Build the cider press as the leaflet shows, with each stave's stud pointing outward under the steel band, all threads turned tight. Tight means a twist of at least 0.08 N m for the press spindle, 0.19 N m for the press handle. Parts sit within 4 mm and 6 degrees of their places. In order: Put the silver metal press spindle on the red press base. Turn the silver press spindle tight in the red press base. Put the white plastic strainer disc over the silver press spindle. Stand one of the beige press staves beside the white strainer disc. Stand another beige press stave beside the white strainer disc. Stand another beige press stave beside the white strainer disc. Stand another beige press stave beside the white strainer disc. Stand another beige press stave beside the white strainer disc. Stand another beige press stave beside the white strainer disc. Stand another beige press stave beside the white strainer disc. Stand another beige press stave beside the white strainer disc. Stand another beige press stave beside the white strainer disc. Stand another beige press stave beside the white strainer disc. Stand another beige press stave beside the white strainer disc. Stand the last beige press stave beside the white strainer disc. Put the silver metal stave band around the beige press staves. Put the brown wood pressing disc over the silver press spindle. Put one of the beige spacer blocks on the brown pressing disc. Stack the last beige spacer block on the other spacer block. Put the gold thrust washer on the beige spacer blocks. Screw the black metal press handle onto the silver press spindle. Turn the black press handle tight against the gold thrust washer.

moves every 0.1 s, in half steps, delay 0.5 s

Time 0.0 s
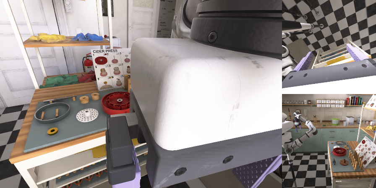C530 R515535263499600500403499474110e537518340

hold
B504501502
B514503506
B529507512
B543510518
B554513522
B561514525
B564515526
B562515526
B557514524
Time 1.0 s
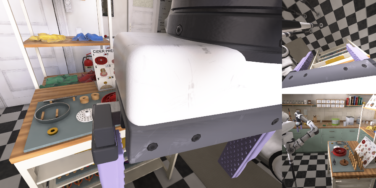C530 R511535267499600500404499472110e533518343

B548512521
B536509516
B521505509
hold
hold
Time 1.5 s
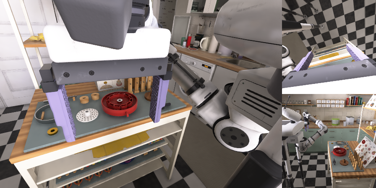C530 R492535286499600500407499463110e509518363

hold
hold
hold
hold
hold
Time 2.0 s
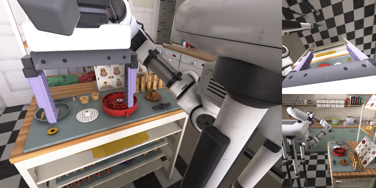C530 R484535293499600500408500460110e494518373

R500498500
R500486500e500486500
R500468500e500468500
R500452500e500454500
R500446500e501450498
R500448500e501450498
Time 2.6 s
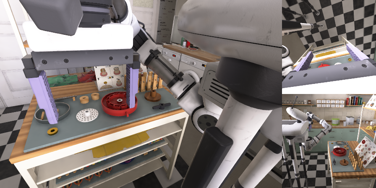C530 R484535292499600500408499460110e495518372

R500456500e500454500
R500470500e498464504
R500488500
hold
hold
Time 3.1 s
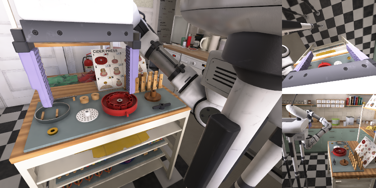C530 R484528293499600500408499460110e495510372

hold
hold
R496502507498502499500
R490506515498506499500
R484510526496508498500
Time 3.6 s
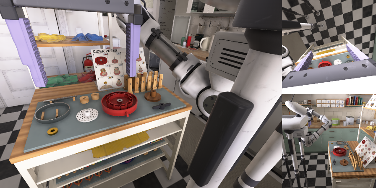C530 R484521292499600500408499460110e495503372

R478512533495512497493
R464520555490518497500
R451530576487526495489e534542572
R441534589484530496500e548542580
R440534591484532496496e563524577
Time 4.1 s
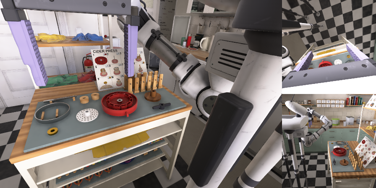C530 R483521294500600499408499461110e495504374

R439534590485532499500e561526569
R439534590485532499495e554534560
R439534590484532500500e557524551
R438534591484532500496e555520545
R438534591486532501500
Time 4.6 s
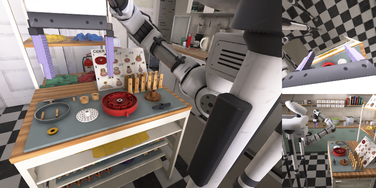C530 R472527311502599488402500481095e501512388

R439534590486532501496
R436536591485532503500
R436534591484530505495
R436534591486530506500
R436534591487532507496
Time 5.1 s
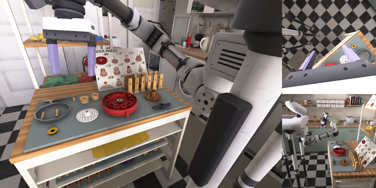C530 R458535332498597476400500506086e516519403

R435534592487532507500
R434534590486532506495
R433534591486532509500
R433534591488532510496
R434534594488532510500
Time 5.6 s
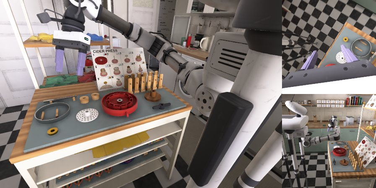C530 R440544357486592463406500535073e522529410

R432534593487532511496
R432534593489532512500
R432532593491532513495
R432532593491532513500
R433532591491532513497
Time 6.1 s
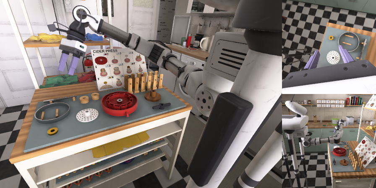C530 R424553381470586459420500560064e524538412

R439530585492530511500
R447526574494526511500
R461516552497518510500
R475508530499512506500
R484502517500506504500
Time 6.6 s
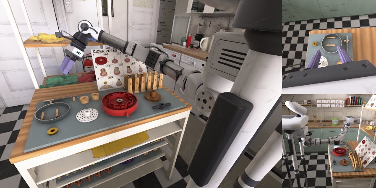C530 R407561405450577461439500579052e521545411

R489502512499504502500
R492502511499504502500
R493504510499504502500
hold
hold
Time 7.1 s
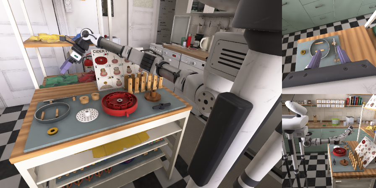C530 R397566419439572467453500588052e515548408

R499500502
hold
hold
R498492499500502500496
R498494499502502501491
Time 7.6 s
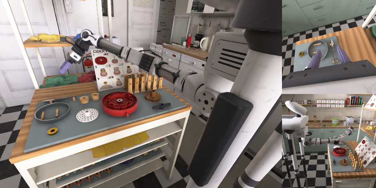C530 R396566422437571468455500589052e513548407

R497524501502500501500
R497566501500498500485
R495598502499500502500
R495606502501500503494
R496606500
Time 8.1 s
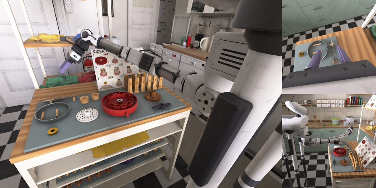C530 R395566422437571468456501590052e513548407

R496598500
R496582500
R499562502
R500538500
R500518500
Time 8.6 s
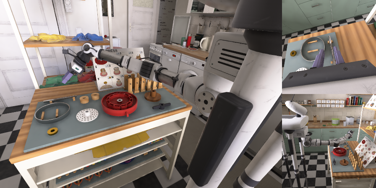C530 R394582422436570469456499590031e514556407

hold
hold
hold
R501520503
R500542504
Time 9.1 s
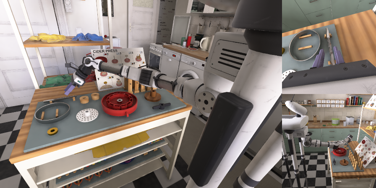C530 R393601423436570469456499590031e514566405

R499552502
R498540499500500500469
R500526500
R500512500
R500504500
hold
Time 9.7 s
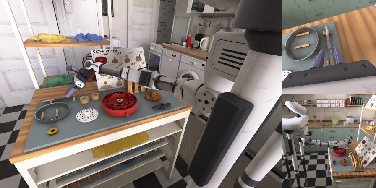C530 R394605423436570469456499590031e514568405

hold
hold
hold
R500476500
R503448499500498500500
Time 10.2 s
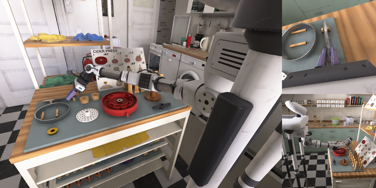C530 R393611423436570469456499590013e513570404

R512414499503492495500
R529400497506482489500
R552400492513466480500
R574416489521454473500
R588436488529444468500
R594452489533440468500
R596464490537438470500
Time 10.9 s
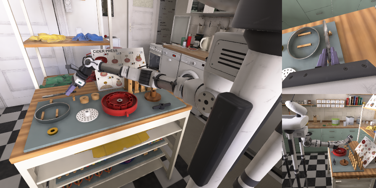C530 R395600423439573468453499588013e513566405

R597470493539436473500
R596470494544436478500e541464522
R593470495545436483500e558468527
R590470496547438489500e571460529
R590470498547438493500e584460529
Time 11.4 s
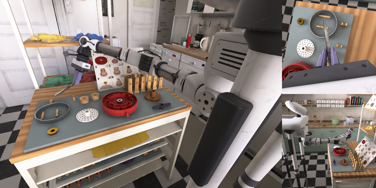C530 R415583420474591468420498559013e512548406

R585470498546436499500e592460527
R582468499546436504500e605464524
R579466497544436510500
R578464494543438516500
R574464492541438522500
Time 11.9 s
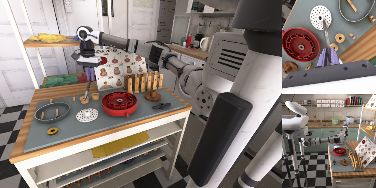C530 R438576418498600501400498508013e525537412

R573466491539438525500
R570472487537438529500e660542490
R567482486531442530500
R548508487522458523500
R526530494511478513500
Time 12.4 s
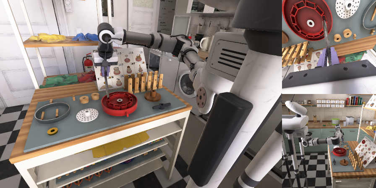C530 R458568417480591537411499454013e552529418

R507532495504492505500
R501518498
hold
hold
R500500500
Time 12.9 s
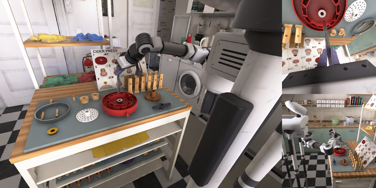C530 R474566414443571542441500419013e590539414

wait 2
R503512499
R504524497
R504528497
R501524498
R501522498
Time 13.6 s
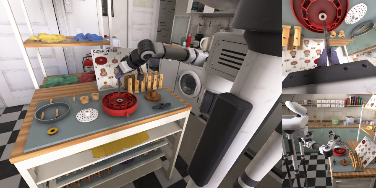C530 R474569414442570541442500418013e593543414

R501516498
R501510498
R501504498500500500500
hold
hold
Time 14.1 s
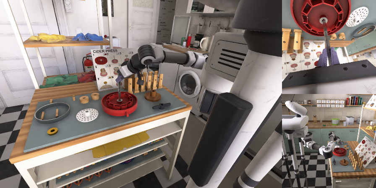C530 R474574413442570541442500418013e594546413

R500504500500516500500
R502504501500530500500e458492514
R502506501500540500500
R502506501500540500500
R502506501500540500500
R502506501500538500517
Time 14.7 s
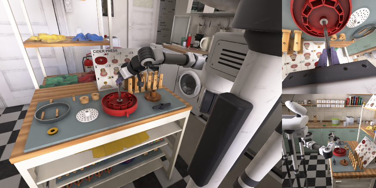C530 R474576413442570542442501419013e594547413

R502506501500526500500
hold
hold
hold
hold
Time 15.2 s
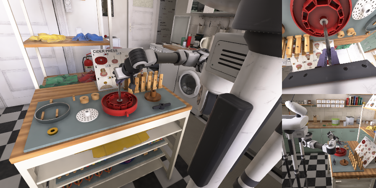C530 R475576414457570557420501440013e581543417

hold
R498500499482486486500e507508499
R497500496464472474500
R498496495454464467500
R500496496455464465500
R500494496460464460500e468490505
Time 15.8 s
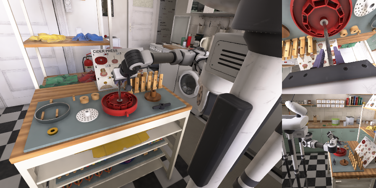C530 R475577414464570562414501449030e576542418

R502494496462464457500
R505492496464464456500
R508492498468468458500e439454499
R505494498481478472500e459454496
R502496501493492487500
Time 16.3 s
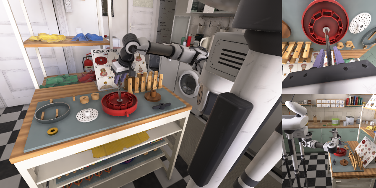C530 R475576413472592529429501429030e577542418

hold
hold
hold
R500500500502496501470
R500500500502494501500
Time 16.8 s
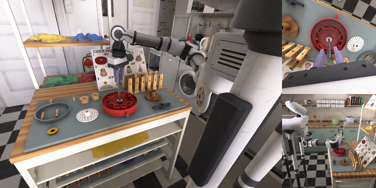C530 R476574412499600501449500414030e564534419

R500500500500508500500
R500500500500528500500
R500502500500538500500
R500504500500544500500
R500504500500568500500
R500504500500594500500
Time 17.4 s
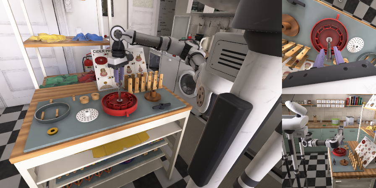C530 R476574412500600501451501413025e564534419

R500504500500610500500
R500504500500614500500
R502504501500614500500
R502504501500614500500
R502504501500614500500
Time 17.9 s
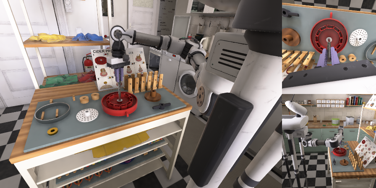C530 R476574412500600501424500436014e564532418

R502504501500614500500
R502504501500614500500
R502504501500614500500
R502504501500614500500
R502504501500614500500e503498499
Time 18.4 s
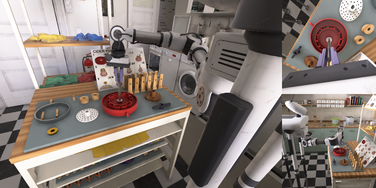C530 R475574412500600501404499527014e565526417

R502504501500614500500
R503504499500612500500e504506502
R503504499502614501500e504506502
R503504499500614500500
R503504499500614500500e504506502
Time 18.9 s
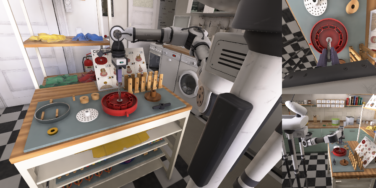C530 R475574412500600501469499595014e565518415

R503504499500614500500e504504502
R503504499500614500500
R503504499500612500500e502502501
R501504498500612500500e502506501
R501504498500614500500e503500499
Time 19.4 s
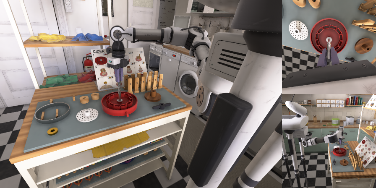C530 R475575412499600501562500578014e565519415

R501504498500614500500e502504501
R501504498500614500500
R501504498500614500500e503486495
R501504498500608500510
R500504500500574500507
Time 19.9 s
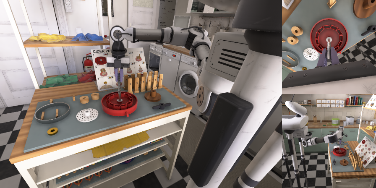C530 R475575412499600501600501492014e566519415

hold
R500504500500468500500
R500502500500414500500
R501500498500386500500
R500500500502380501500
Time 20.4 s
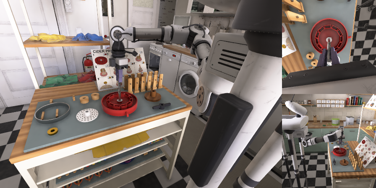C530 R476575412500600501549501413014e566516414

R498500499500380500500e498538512
R500500500500380500500
R500500500500380500500
R500500500502380501500
R499500497500380500500
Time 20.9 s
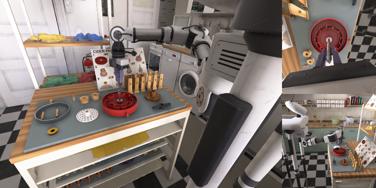C530 R476575412500600501568501426021e566518415

R500502500501380498500
R500502500501382498500e492530507
R500500500500382500500
R500500500500380500500
R500500500500380500500e503496499
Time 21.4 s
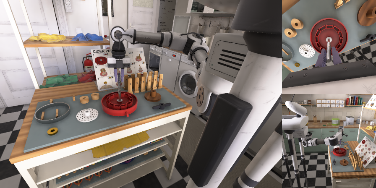C530 R476575412499600501595501531021e565527417

R500500500500380500500
R500500500500380500500
R500500500500380500500e499508502
R500502500500380500500e504484497
R500500500500382500500
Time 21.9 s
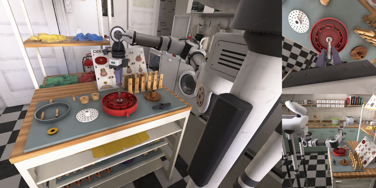C530 R476575412499600501521499598021e564533419

R500500500500382500500
R500500500500380500500e499512502
R500500500500380500500e501492498
R500500500500380500500
R500500500500380500500
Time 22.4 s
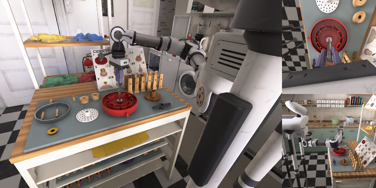C530 R476575412499600501426499567021e564532419

R500500500500380500500e499510502
R500500500501380498500e504484497
R500500500503380499500
R500500500500388500480
R500500500500422500500
